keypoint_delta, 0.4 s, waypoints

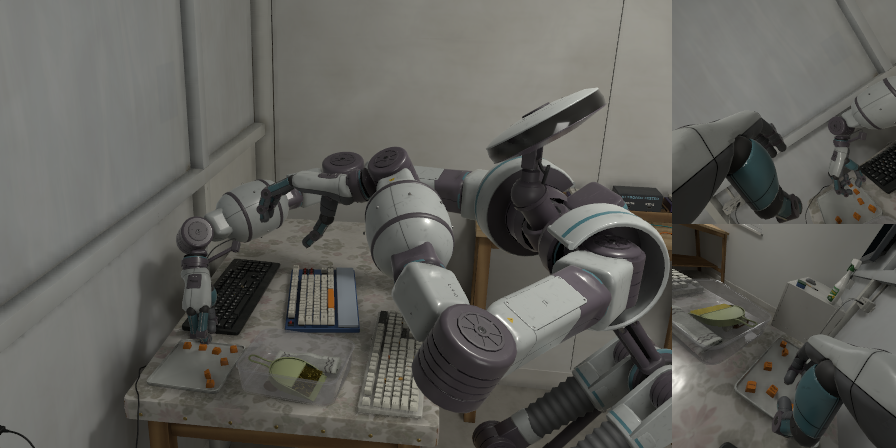R -298 834 1473, 14 99 -1, -7 0 -100, 11, tips 24 36 133, 26 80 136, 9 54 93. L -91 489 1323, -51 85 12, 83 52 -20, 77, tips 21 -9 153, 30 -107 154, 6 -107 154. Base. Camera 873, 0 34 94, 100 -1 0

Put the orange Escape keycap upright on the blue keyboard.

R500500499500500504500500495t500500500i500500500m500500499 L499499500506503498498500499t500500500i500500500m500500500 B500500567
